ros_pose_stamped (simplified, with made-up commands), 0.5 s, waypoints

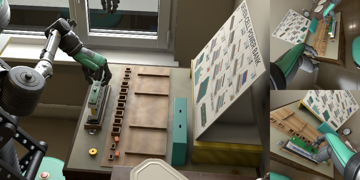R 387 29 919, 4 -3 -100, 100 -2 4, 26, tips 15 26 125, 24 67 126, 7 67 126, -10 43 56, -22 41 51. L 372 360 1022, 0 0 -100, -62 78 0, 28, tips 15 -25 125, 24 -68 126, 6 -68 126, -10 -40 66, -22 -39 60. Base. Camera 626 -1024 1714, -8 79 -61, 99 11 0
right_pose: {position: {x: 0.3871, y: 0.0286, z: 0.9187}, orientation: {x: 0.714, y: 0.700, z: 0.003, w: 0.025}}
right_gripper: {position: 0.0262}
right_thumb: {thumb_x: 0.0148, thumb_y: 0.0256, thumb_z: 0.1245}
right_index: {index_x: 0.0240, index_y: 0.0665, index_z: 0.1255}
right_middle: {middle_x: 0.0068, middle_y: 0.0670, middle_z: 0.1257}
right_ring: {ring_x: -0.0100, ring_y: 0.0429, ring_z: 0.0559}
right_little: {little_x: -0.0217, little_y: 0.0414, little_z: 0.0510}
left_pose: {position: {x: 0.3721, y: 0.3597, z: 1.0225}, orientation: {x: 0.330, y: -0.944, z: 0.002, w: 0.000}}
left_gripper: {position: 0.0278}
left_thumb: {thumb_x: 0.0152, thumb_y: -0.0254, thumb_z: 0.1247}
left_index: {index_x: 0.0241, index_y: -0.0680, index_z: 0.1257}
left_middle: {middle_x: 0.0060, middle_y: -0.0683, middle_z: 0.1258}
left_ring: {ring_x: -0.0101, ring_y: -0.0402, ring_z: 0.0658}
left_little: {little_x: -0.0215, little_y: -0.0389, little_z: 0.0596}
base: {forward: 0.0000, left: 0.0000, turn_left: 0.000}

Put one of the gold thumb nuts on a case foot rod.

right_pose: {position: {x: 0.4433, y: -0.0257, z: 0.9487}, orientation: {x: 0.714, y: 0.700, z: 0.003, w: 0.020}}
right_gripper: {position: 0.0333}
right_thumb: {thumb_x: 0.0147, thumb_y: 0.0226, thumb_z: 0.1245}
right_index: {index_x: 0.0240, index_y: 0.0715, index_z: 0.1255}
right_middle: {middle_x: 0.0068, middle_y: 0.0710, middle_z: 0.1257}
right_ring: {ring_x: -0.0099, ring_y: 0.0406, ring_z: 0.0635}
right_little: {little_x: -0.0207, little_y: 0.0394, little_z: 0.0573}
left_pose: {position: {x: 0.3721, y: 0.3594, z: 1.0222}, orientation: {x: 0.330, y: -0.944, z: 0.002, w: 0.000}}
left_thumb: {thumb_x: 0.0145, thumb_y: -0.0256, thumb_z: 0.1247}
left_index: {index_x: 0.0241, index_y: -0.0681, index_z: 0.1257}
left_middle: {middle_x: 0.0060, middle_y: -0.0684, middle_z: 0.1258}
left_ring: {ring_x: -0.0102, ring_y: -0.0401, ring_z: 0.0657}
left_little: {little_x: -0.0209, little_y: -0.0390, little_z: 0.0594}
base: {forward: 0.0005, left: 0.0000, turn_left: 0.000}
